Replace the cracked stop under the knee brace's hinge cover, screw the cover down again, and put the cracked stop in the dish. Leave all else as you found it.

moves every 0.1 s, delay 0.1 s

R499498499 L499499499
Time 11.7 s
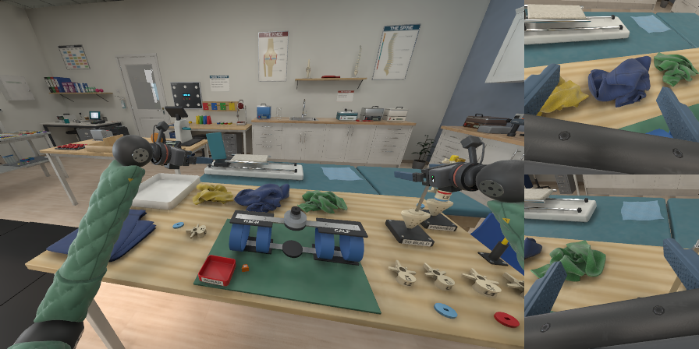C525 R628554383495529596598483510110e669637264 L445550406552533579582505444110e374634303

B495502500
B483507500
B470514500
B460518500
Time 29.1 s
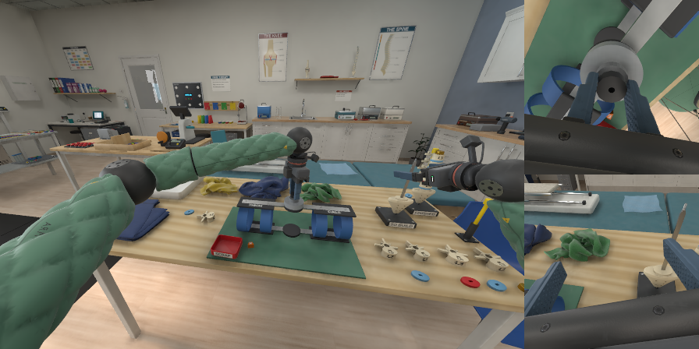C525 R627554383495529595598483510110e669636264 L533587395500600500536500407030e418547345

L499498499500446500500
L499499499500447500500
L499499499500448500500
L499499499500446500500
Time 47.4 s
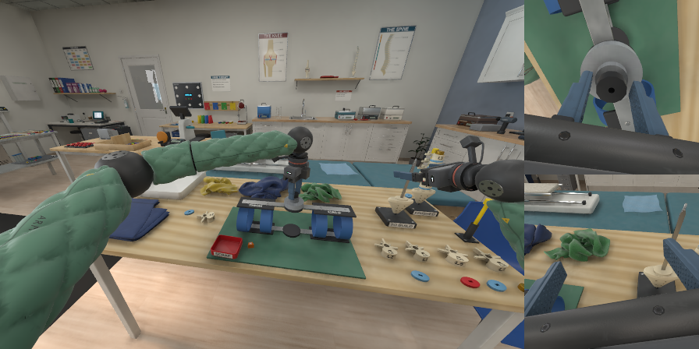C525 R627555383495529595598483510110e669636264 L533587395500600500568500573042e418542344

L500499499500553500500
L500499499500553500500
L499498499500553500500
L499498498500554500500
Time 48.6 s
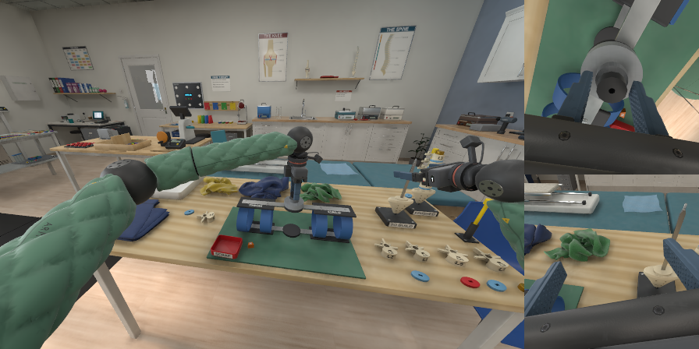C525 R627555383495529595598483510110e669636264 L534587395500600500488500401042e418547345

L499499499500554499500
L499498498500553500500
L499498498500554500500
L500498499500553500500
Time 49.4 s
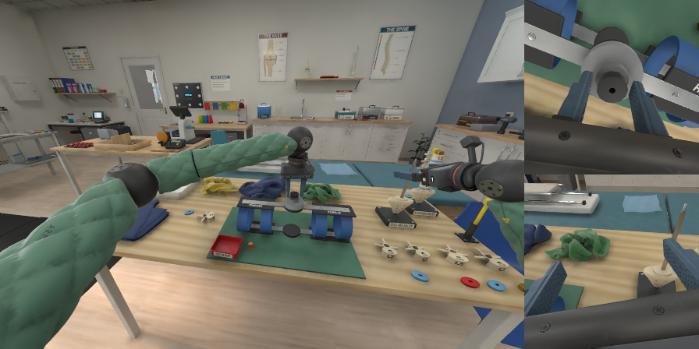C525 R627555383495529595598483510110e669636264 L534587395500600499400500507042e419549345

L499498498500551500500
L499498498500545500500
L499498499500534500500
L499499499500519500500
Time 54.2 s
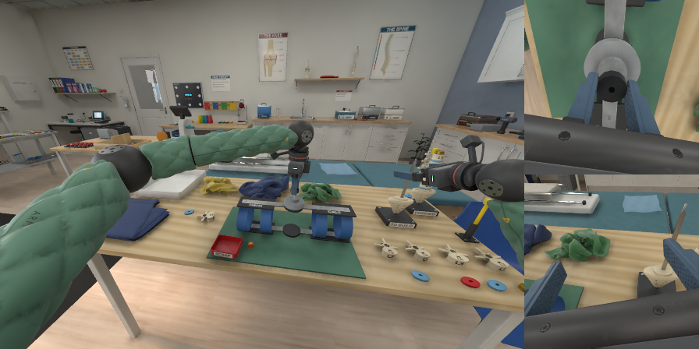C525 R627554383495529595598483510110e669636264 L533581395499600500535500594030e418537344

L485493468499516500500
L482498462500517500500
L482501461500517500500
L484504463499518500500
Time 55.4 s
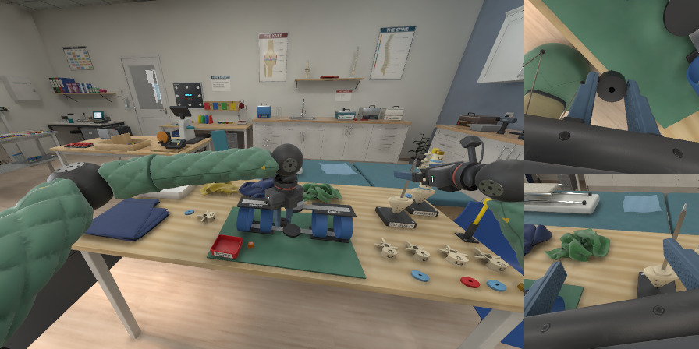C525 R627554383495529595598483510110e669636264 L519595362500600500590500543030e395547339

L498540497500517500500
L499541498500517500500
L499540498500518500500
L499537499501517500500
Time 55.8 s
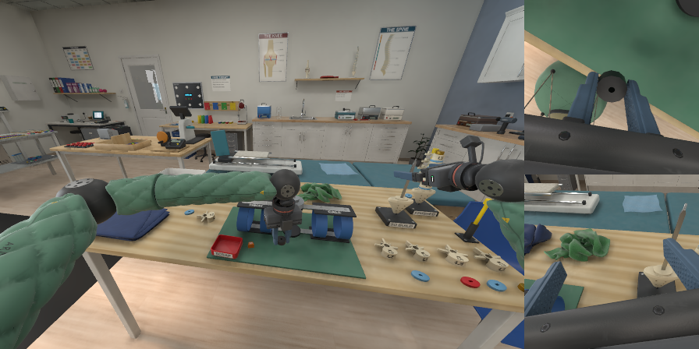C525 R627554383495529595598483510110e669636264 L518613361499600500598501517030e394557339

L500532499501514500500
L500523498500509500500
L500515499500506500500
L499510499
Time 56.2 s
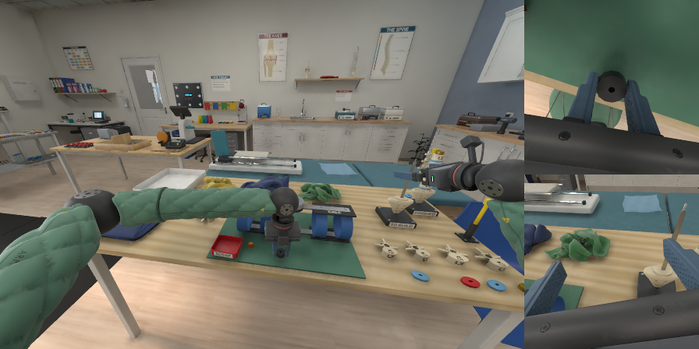C525 R627554383495529595598483510110e669636264 L518626361499600500600501499030e394565339

L499507499
L499503499
hold
hold
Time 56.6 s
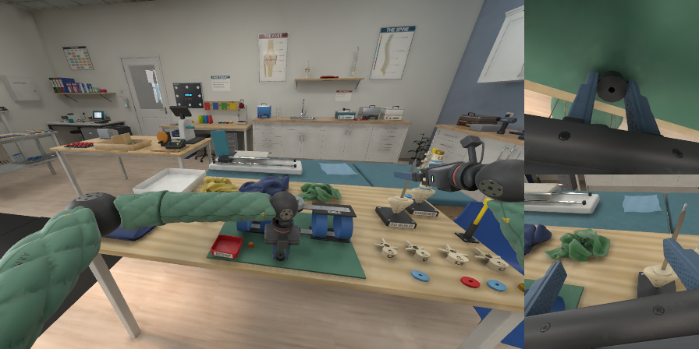C525 R627554383495529595598483510110e669636264 L518629361499600501600501497030e394567339

L500499499500500500540
L500499499500500500540
L499499499500500500540
L499499499500500500540
L499498499500500500533
hold
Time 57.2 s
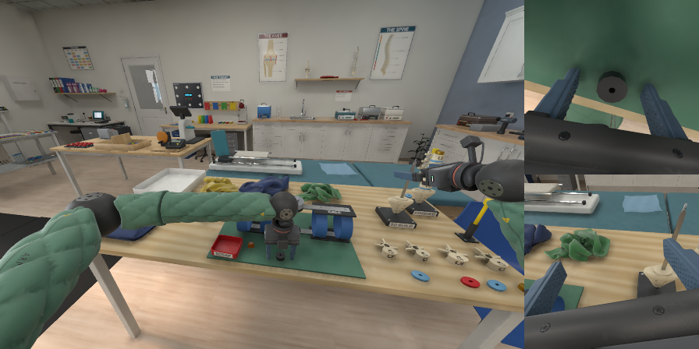C525 R627555383495529595598483510110e669636264 L518629361499600500600501497071e394567339

hold
L500499499
L500496499
L500491499
L500482499502501499500
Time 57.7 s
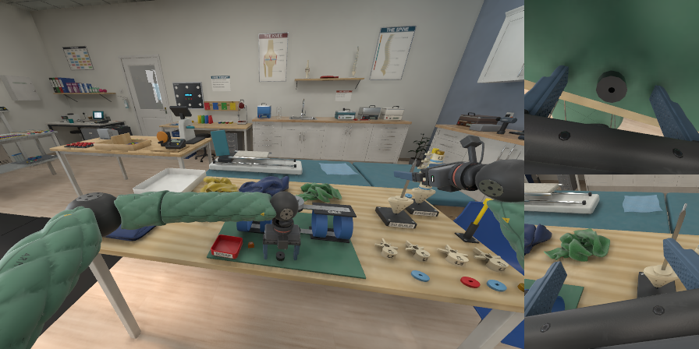C525 R627554383495529595598483510110e669636264 L518629361499600500600501497093e395567339

L500474501505503498500
L500468503508506497500
L501463504511509495500
L502461505514510494500
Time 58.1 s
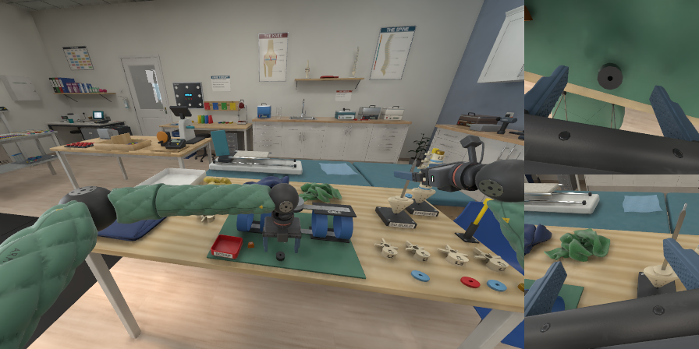C525 R627554383495529595598483510110e669636264 L519619362502600507600499493093e393562339

L503461506514510494500
L503459506514510494500
L503458508514510494500
L504461510514510494500
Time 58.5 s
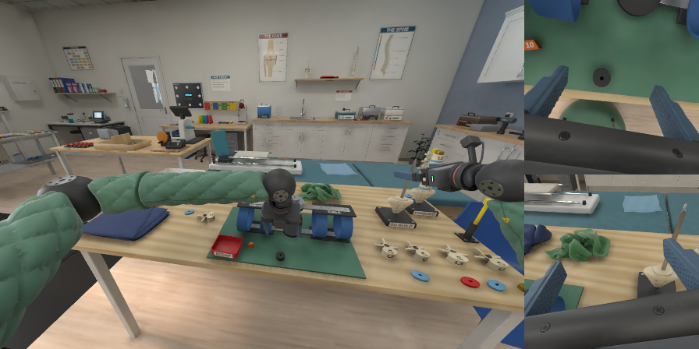C525 R627554383495529596598483510110e669636264 L520602365513596526597493477093e388553336

L506465512514510494500
L507469515515510494500
L507475518515510494500
L508481521515511494500
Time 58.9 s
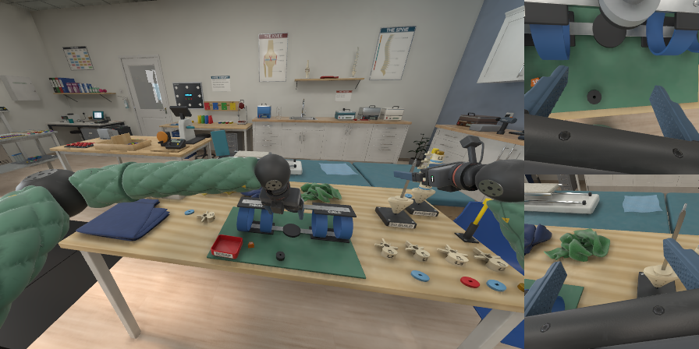C525 R627554383495529595598483510110e669636264 L523588370526587543592492461093e383549334

L509487522514511494500e495509498
L511492527514510494500e498514500
L513495533514510493500e501518501
L513500532513509494500
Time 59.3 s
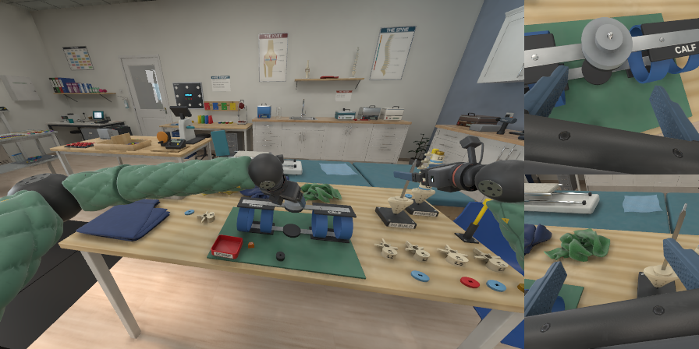C525 R627555383495529595598483510110e669637263 L527582381541573555583495445093e380553333

L510504526512508495500
L507504516510507496500
L503505508507505497500
L501503502
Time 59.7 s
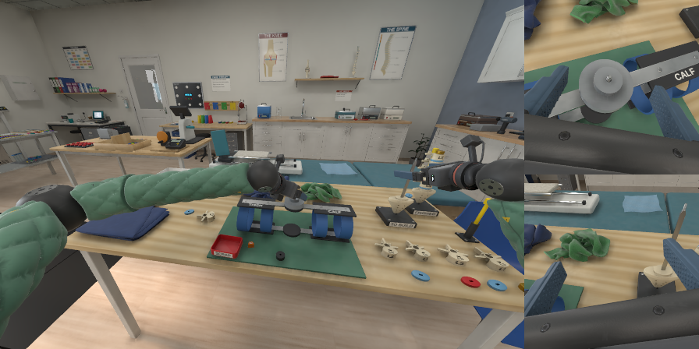C525 R627554383495529595598483510110e669636264 L532583393553560560575499434093e380559332

L500500499501500499500
hold
hold
hold
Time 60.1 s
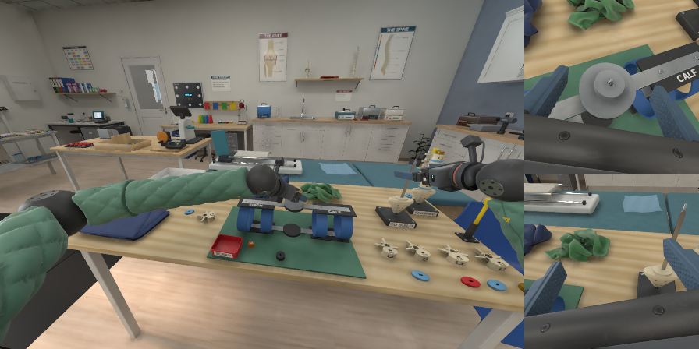C525 R627554383495529595598483510110e669636264 L532584394555557561574500433093e379562332

L501502501
L503506503
L505513505
L506517505
L503515503e505512502
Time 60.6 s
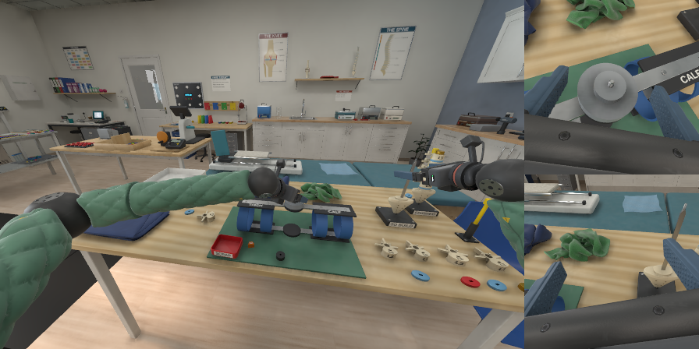C525 R627554383495529595598483510110e669636264 L534587395555557561574500433093e381565333

L500510500e503507501
L499504498
hold
hold
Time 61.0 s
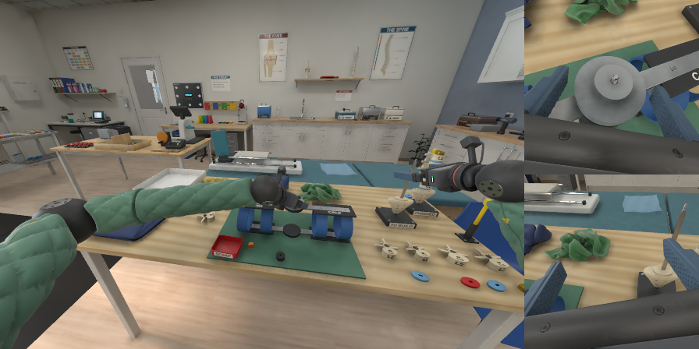C525 R627555383495529595598483510110e669637264 L535593396555557561574500433093e382568333

hold
L499498499500500500479
hold
hold
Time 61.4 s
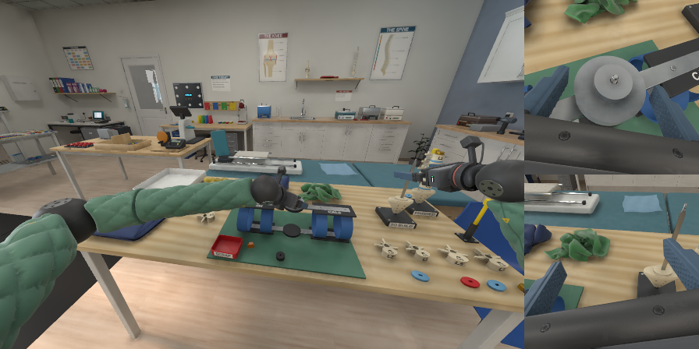C525 R627555383495529595598483510110e669637264 L535593396555557561574500433081e382568333

hold
hold
L499494499500500500496
L499489499
L500484499
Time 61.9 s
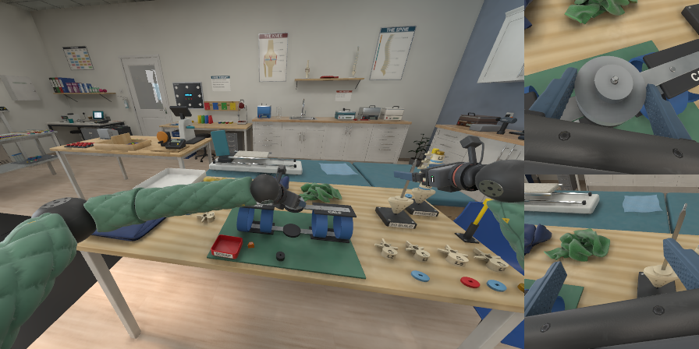C525 R627555383495529595598483510110e669637264 L535592396555557561574500433075e382568333

L500480498
L499477498e503485502
L500476496500501500500e503484502
L504477485501502500500e503487502
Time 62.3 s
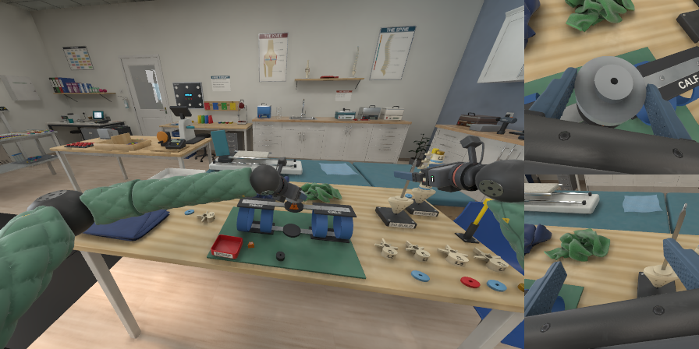C525 R627554383495529595598483510110e669636264 L535583396555557561574500433075e382562334

L509482472500503500500e504493502
L513488461500503499500e507498504
L515499454500503499500e509504505
L516506451500503500500e511508505
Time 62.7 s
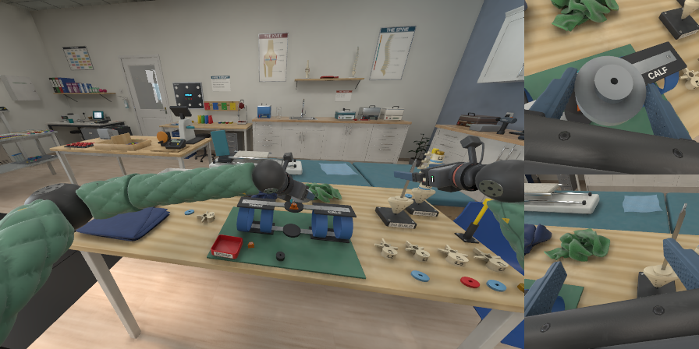C525 R627555383495529596598483510110e669637264 L539578383558557559571500430075e383559334

Re500500502 L515513453500503500500e512511506
L513523460500503500500e511518504
Re500499499 L510534467500504500500e509527503
L506543479500504500500e505534500
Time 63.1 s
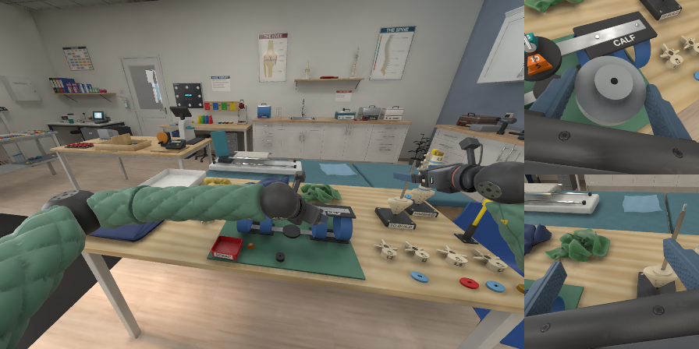C525 R627556383495529595598483510110e668638263 L545588365560557556568500427075e386565336

L504549488500503500500e501540498
L502545495500503500500e500534496
L500547497500503500500e499534494
L499543498e499531494
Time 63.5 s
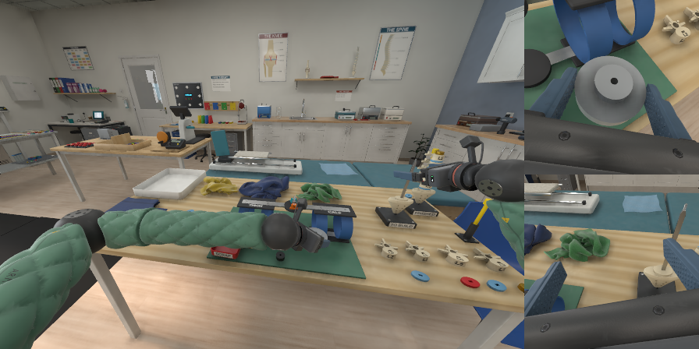C525 R627555383495529595598483510110e669636264 L547607361563557553565500424075e387577335

L499535498500502500500e499526494
L499524499e500518496
L499513499e501511498
L499506499e503504500
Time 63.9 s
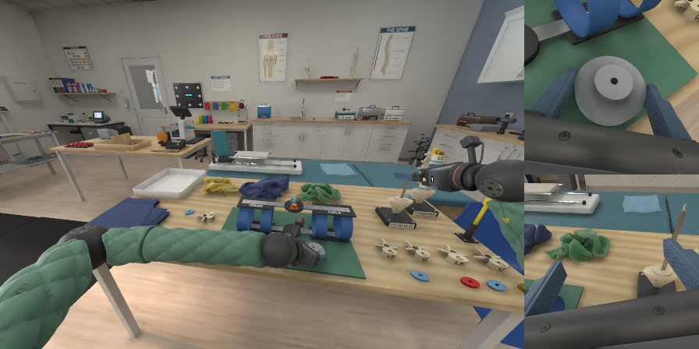C525 R627555383495529595598483510110e669636264 L547621361564557551563500422075e386589332

hold
hold
hold
L499501499
L499504499
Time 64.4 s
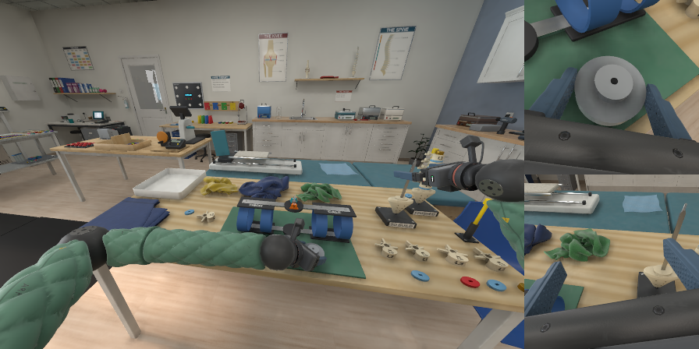C525 R627554383495529595598483510110e669636264 L547622361564557552563500422075e386589332

L499506499
L499508499
L500507498
L500505498
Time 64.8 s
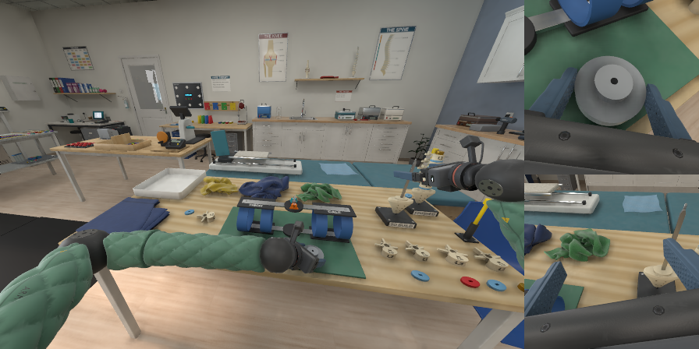C525 R627554383495529595598483510110e669636264 L547626361564557551563500422075e386593331

hold
hold
hold
L499499499500500500518
hold
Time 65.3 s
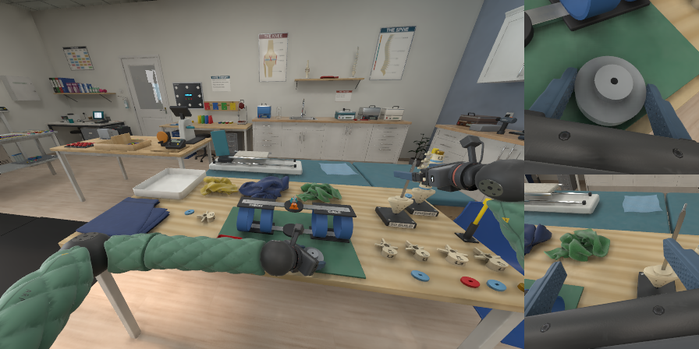C525 R627554383495529595598483510110e669636264 L547627361564557551563500422075e386594331

hold
hold
hold
hold
L500495499
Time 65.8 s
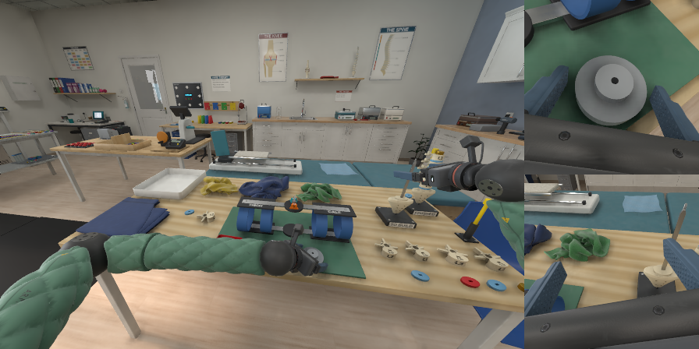C525 R627554383495529595598483510110e669636264 L547627361564557551563500422093e386594331

L500491499e502493503
L499483499e502488504
L499475499500499500500e501484505
L498466501500495500500e505481507
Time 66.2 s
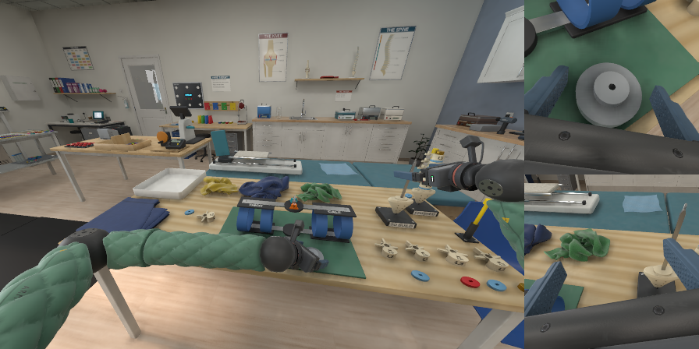C525 R627554383495529595598483510110e669636264 L547622361564557552563500422093e386591332

L497457503500490500500e512477510
L497453504499486500500e516476512
L496449504499484501500e520474513
L494450507499484501500e519471512
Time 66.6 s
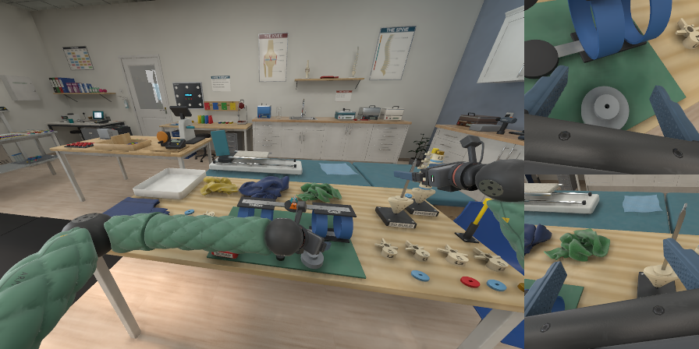C525 R627554383495529595598483510110e669636264 L546604363554558561575499434093e390581336

L493452509499484501500e519470511
L490456514499483501500e518474509
L488465519500483500500e515479506
Re499501500 L485477526500483500500e511484505
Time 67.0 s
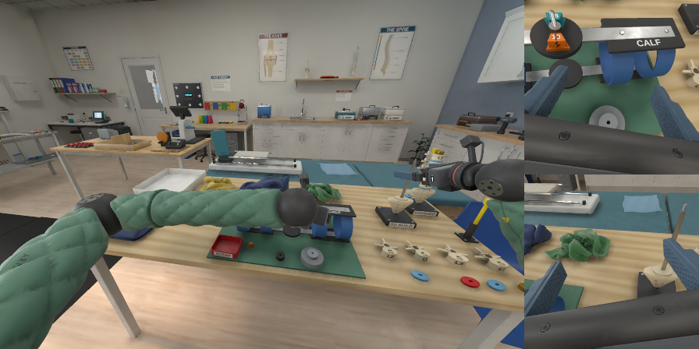C525 R627555383495529596598483510110e669637264 L542585368537560571589499454093e397569340

L482488532499483501500
L481498533499485501500
L483502530500487501500
L487507522500489500500
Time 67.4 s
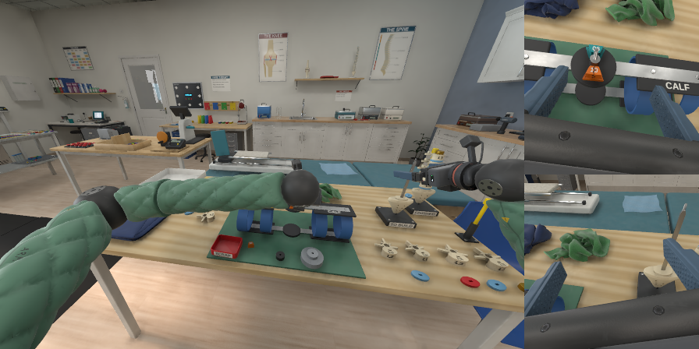C525 R627554383495529595598483510110e669636264 L535581382519561577597500476093e400564341

L492506511500493500500
L496504504500496500500
hold
hold
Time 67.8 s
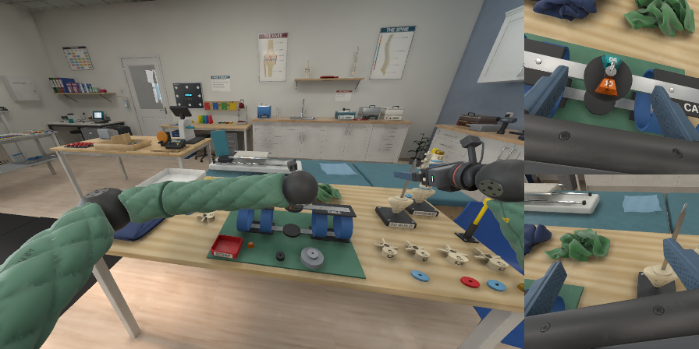C525 R627554383495529595598483510110e669636264 L532584387512561578599500486093e401565341

hold
L500502501500501500460
L500506504500501500460
L500513507500500500460
L501517508500500500460e505508501
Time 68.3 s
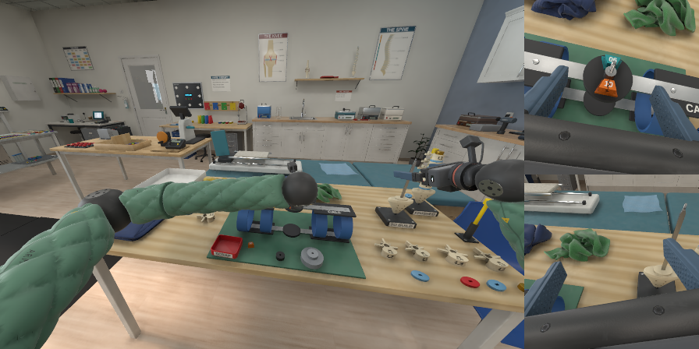C525 R627554383495529595598483510110e669636264 L532586388512562578599500485087e401566341

L501515505501500500471e502508500
L500510501
L499504498500500500500
hold
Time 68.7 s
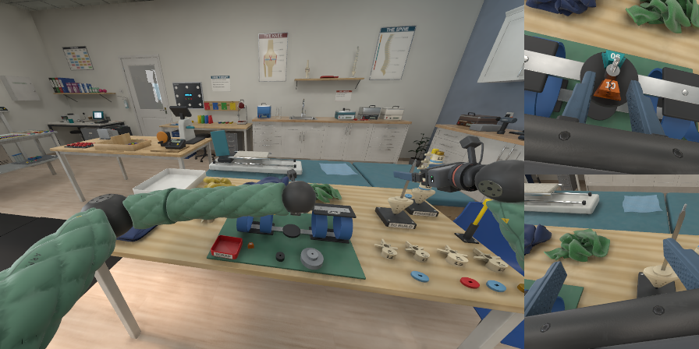C525 R627555383495529596598483510110e668637263 L533594391512561578599500485037e401570341

hold
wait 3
L499498498500500500482
hold
hold
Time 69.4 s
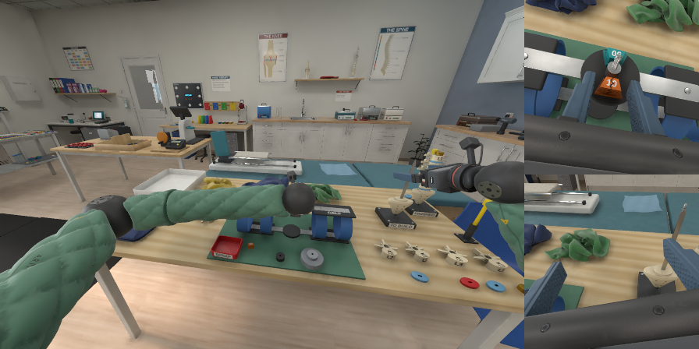C525 R627555383495529595598483510110e668637263 L533594390512562578599500485037e401571341

hold
hold
hold
L499496499500500500495
L499490499
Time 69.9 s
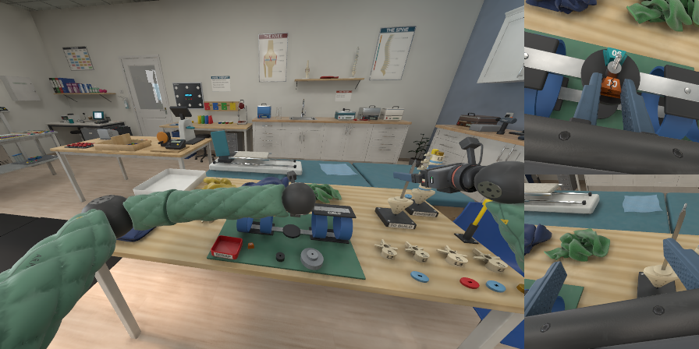C525 R627555383495529595598483510110e668637263 L533594390512562578599500485023e401571341

L496484496
L490480490501499500500
L476483486
L460491486500498500500
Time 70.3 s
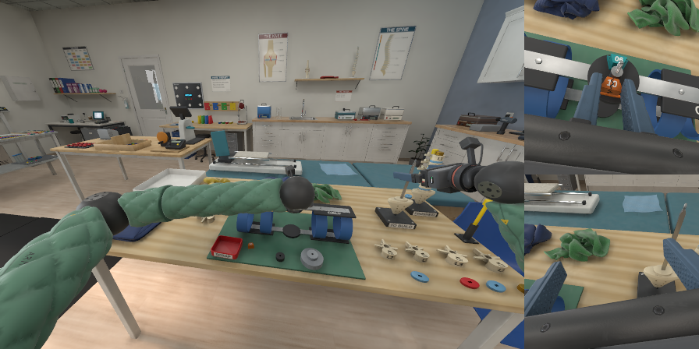C525 R627556383495529595598483510110e668637263 L530588388511561578599500486023e399568341

L449497487e455502482
L446500487500498500500e453501479
L445501487500498500500e453501476
L447501487500498500500
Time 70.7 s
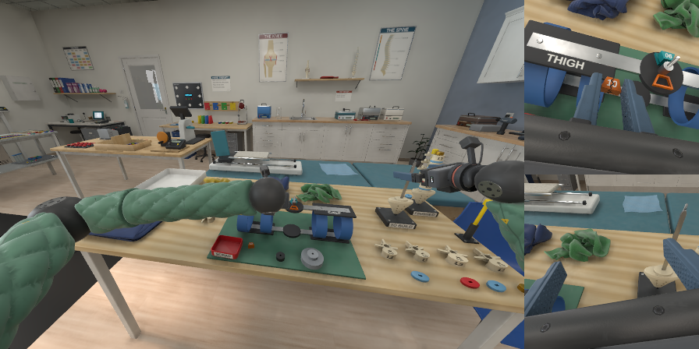C525 R627555383495529596598483510110e669637264 L508586383509561579599500488023e381567333

L446502487500498500500
L447504487499498500500e455505468
L448509488499498500500e455508465
L450516488500498500500e458512463
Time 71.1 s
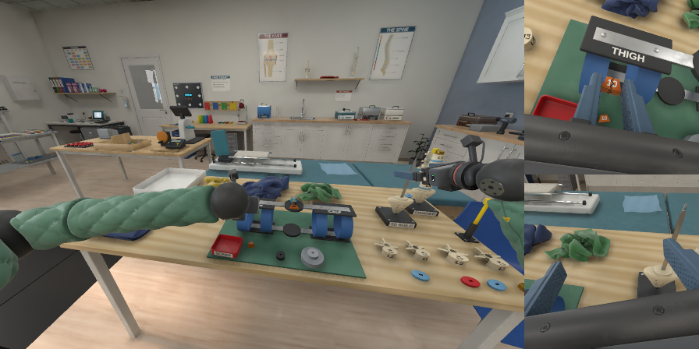C525 R627554383495529596598483510110e669636264 L485587377507561579600500491023e360568320

L459528490500497500500e469518469
L473541493500497500500e481525478
L487546497e493529487
L495544498500498500500e499528493
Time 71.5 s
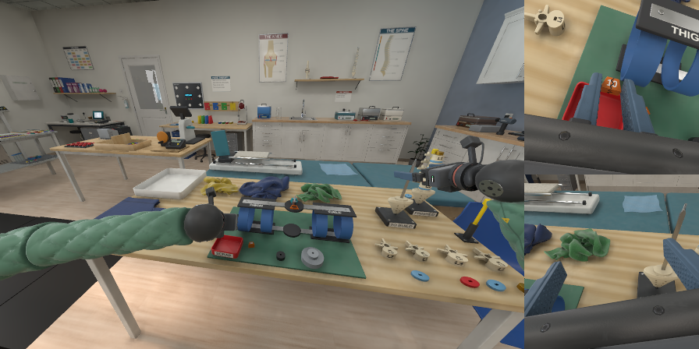C524 R628554383495529595598483510110e669637264 L471602374505561579600499495023e346575306

L498534498
L499523498
L500511499
L500503499
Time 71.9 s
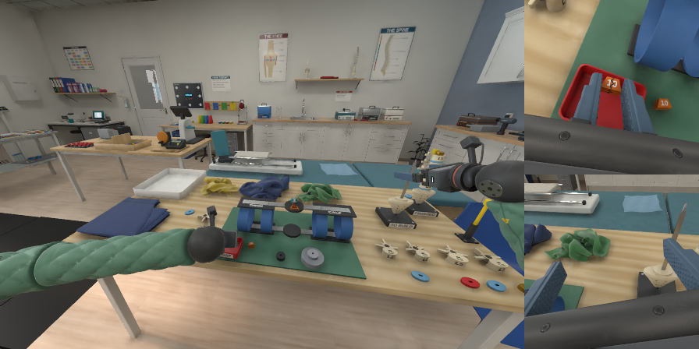C524 R628555383495529595598483510110e669637264 L470616374503562579600499496023e345585303

hold
hold
L499503499
L499508499
L499514499
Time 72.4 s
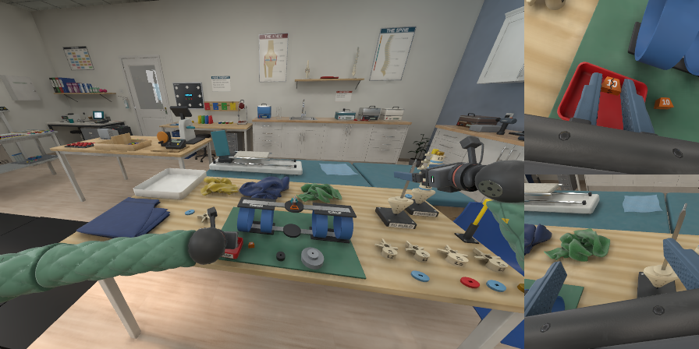C524 R627555383495529595598483510110e669637264 L470617374503562579600499496023e345586303

L500517498e501509499
L500514498
L499510499
L499504499
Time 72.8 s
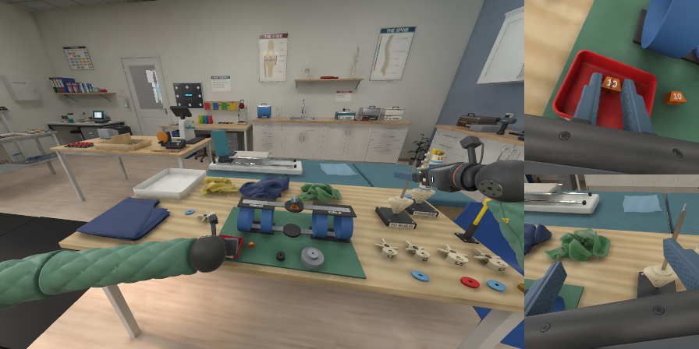C524 R627555383495529595598483510110e669637264 L470624374503562579600499496023e346590302

hold
hold
L500499499500500500510
L500499499500500500509
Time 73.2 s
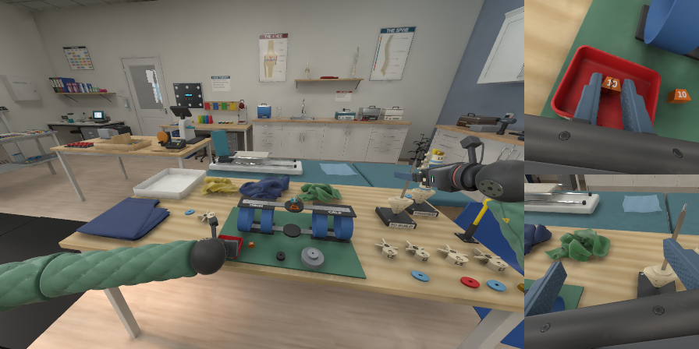C524 R628555383495529595598483510110e669637264 L470625374503562579600499496023e346591302

hold
hold
L499496499
L499492499
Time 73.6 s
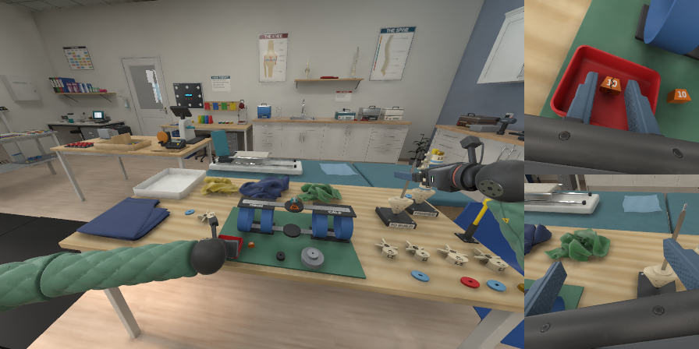C524 R627555383495529595598483510110e669637264 L470625374503562579600500496032e346591302

L499486499
L499478499501499500500
L506475498501497500500e511489514
L520477496502495500500e525491527
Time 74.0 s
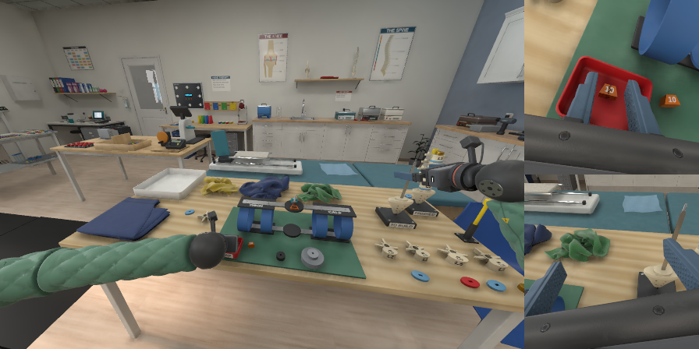C524 R628555383495529595598483510110e669637264 L470619374502561579600500497032e346588303

L532483495502494500500
R500499499 L539492494502494500500
L538500494502494500500e546499536
L532505494502494501500e540482534
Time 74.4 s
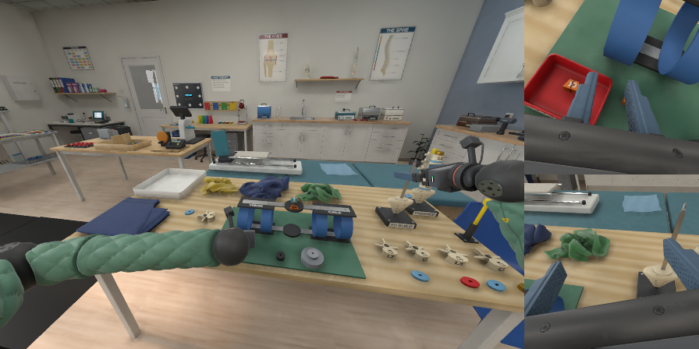C524 R628555383495529595598484510110e669637264 L485614372496559580600499506032e359588316

L520506495501496501500e528476524
L509508497501497500500e516482514
L501506498e508491506
hold
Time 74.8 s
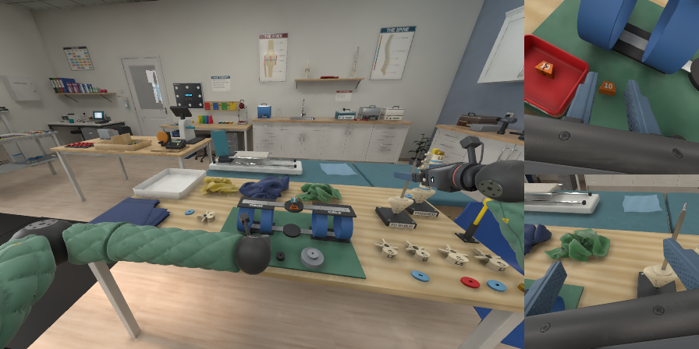C525 R627555383495529595598483510110e669637264 L492617371490557581599500512032e371579326

hold
hold
L500502502500500500506e502496502
L500506505e502491503
